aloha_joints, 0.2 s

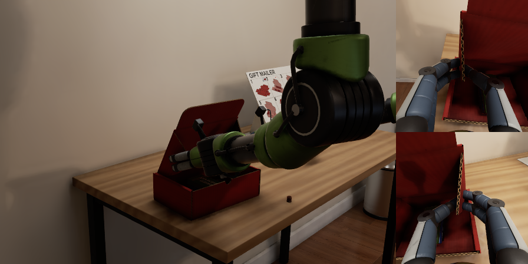R joints -13 -16 85 95 -27 2, 519 -100 132, 92 -1 -39, -3 -100 -3, 0, tips 0 -8 142, 12 8 145, -12 5 143. L joints -14 -16 84 98 -26 0, 518 99 131, 92 2 -39, 4 -100 3, 0, tips 0 6 143, 12 -9 145, -12 -8 143. Torso joints 805. Base. Camera -312 742 501, 74 -62 -27, -64 -77 1
[-0.240, -0.279, 1.474, 1.702, -0.452, 0.005, 0.00, 0.000, 0.006, 0.143, 0.012, -0.009, 0.145, -0.012, -0.008, 0.143, -0.223, -0.279, 1.479, 1.663, -0.479, 0.038, 0.00, 0.000, -0.008, 0.142, 0.012, 0.008, 0.145, -0.012, 0.005, 0.143, 0.805, 0.000, 0.000, 0.000]

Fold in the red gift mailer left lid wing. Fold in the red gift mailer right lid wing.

[-0.262, -0.230, 1.226, 2.311, -0.580, -0.741, 0.00, 0.000, -0.015, 0.130, 0.012, 0.022, 0.126, -0.012, -0.003, 0.141, -0.245, -0.231, 1.232, 2.253, -0.591, -0.686, 0.00, 0.000, 0.011, 0.131, 0.012, -0.023, 0.126, -0.012, -0.002, 0.140, 0.805, 0.000, 0.000, 0.000]
